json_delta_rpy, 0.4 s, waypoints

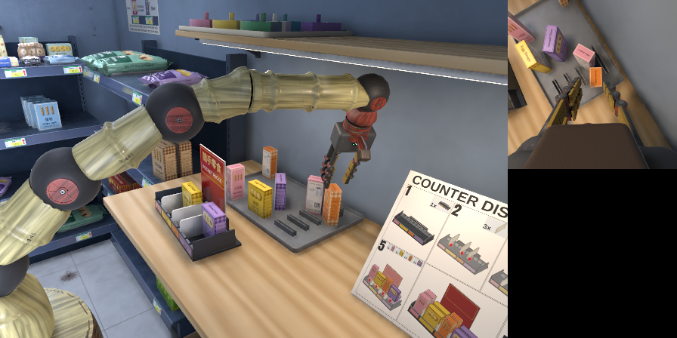R 799 -236 165, 23 34 -91, 82 -57 -1, 47. Base. Camera 22 -723 565, 63 67 -39, 73 -68 2

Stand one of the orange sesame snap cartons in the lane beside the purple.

{"arm": {"position": {"x": 8.1, "y": -2.7, "z": 0.8}, "rotation": {"roll": -0.2, "pitch": -0.3, "yaw": -0.5}}, "base": {"forward": 0.0, "left": 0.2, "turn_left": 0.0}}
